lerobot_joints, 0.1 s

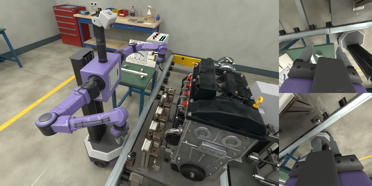R joints 99 109 86 134 52 117 -163, 318 -410 175, 0 1 -100, -50 -86 0, 30. L joints 71 84 122 109 46 130 132, 436 419 233, 0 0 -100, -45 -90 0, 78. Torso joints 669. Base. Camera 508 -872 920, -16 77 -62, 97 23 5
{"right_j1.pos": 99.3, "right_j2.pos": 108.8, "right_j3.pos": 85.9, "right_j4.pos": 134.4, "right_j5.pos": 52.1, "right_j6.pos": 117.3, "right_j7.pos": -163.3, "right_grip.pos": 31, "left_j1.pos": 71.3, "left_j2.pos": 83.6, "left_j3.pos": 122.4, "left_j4.pos": 109.2, "left_j5.pos": 45.6, "left_j6.pos": 130.2, "left_j7.pos": 131.8, "left_grip.pos": 83, "t1.pos": 668.7, "forward.pos": 0.0, "left.pos": 0.0, "turn_left.pos": 0.0}

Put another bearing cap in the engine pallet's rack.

{"right_j1.pos": 99.3, "right_j2.pos": 108.8, "right_j3.pos": 85.9, "right_j4.pos": 134.4, "right_j5.pos": 52.1, "right_j6.pos": 117.3, "right_j7.pos": -163.3, "right_grip.pos": 31, "left_j1.pos": 67.4, "left_j2.pos": 100.8, "left_j3.pos": 116.9, "left_j4.pos": 115.5, "left_j5.pos": 58.9, "left_j6.pos": 112.7, "left_j7.pos": 128.5, "left_grip.pos": 83, "t1.pos": 668.7, "forward.pos": 0.0, "left.pos": 0.0, "turn_left.pos": 0.0}
